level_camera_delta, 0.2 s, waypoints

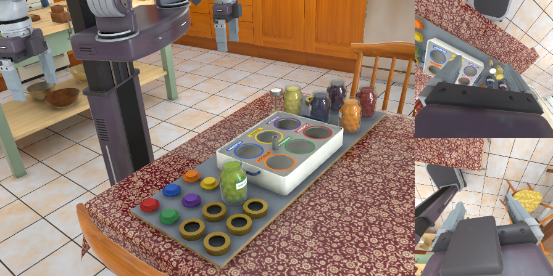R -426 307 872, 0 100 1, -38 1 -92, 94. L 32 352 1244, 0 100 1, 38 -1 92, 94. Base. Camera 660, -5 48 88, 100 10 0

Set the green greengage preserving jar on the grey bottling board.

R504494510499500500500 L504500510499500500500 B499499499
